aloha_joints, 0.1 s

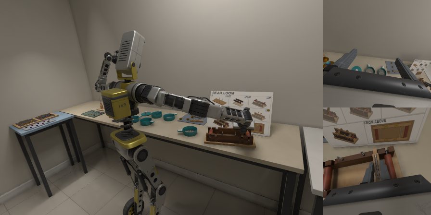R joints 47 79 -68 64 -39 45 -76, 485 -538 82, 62 35 -70, 50 -87 0, 17. L joints -26 83 101 127 98 -97 -139, 297 384 525, 90 -4 -43, 4 -98 18, 110. Torso joints 467. Base. Camera -473 -974 592, 59 75 -31, 76 -64 -11
[-0.457, 1.442, 1.763, 2.222, 1.717, -1.687, -2.426, 1.00, 0.816, 1.386, -1.191, 1.114, -0.686, 0.780, -1.321, 0.15, 0.467, 0.000, 0.000, 0.000]

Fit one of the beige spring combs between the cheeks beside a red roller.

[-0.457, 1.442, 1.763, 2.222, 1.717, -1.687, -2.427, 1.00, 0.799, 1.372, -1.190, 1.096, -0.670, 0.774, -1.344, 0.00, 0.467, 0.000, 0.000, 0.000]
